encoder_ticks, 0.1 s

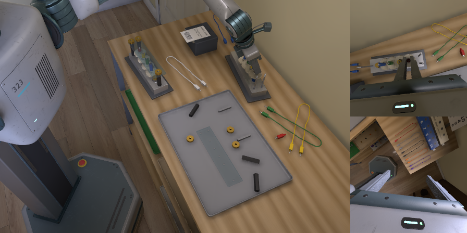R joints 22 131 -9 118 131 -87 15, 332 -501 1228, 0 0 -100, 0 -100 0, 128. L joints 100 57 -119 94 -112 60 75, 699 484 887, 37 21 -91, 48 -88 0, 13. Torso joints 699. Base. Camera 643 -458 1789, -17 57 -80, 97 26 -2
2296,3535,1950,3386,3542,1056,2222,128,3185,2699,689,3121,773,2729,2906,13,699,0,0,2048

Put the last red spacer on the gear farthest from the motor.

2296,3535,1950,3385,3542,1056,2222,128,3185,2698,689,3121,773,2729,2906,23,699,0,0,2048
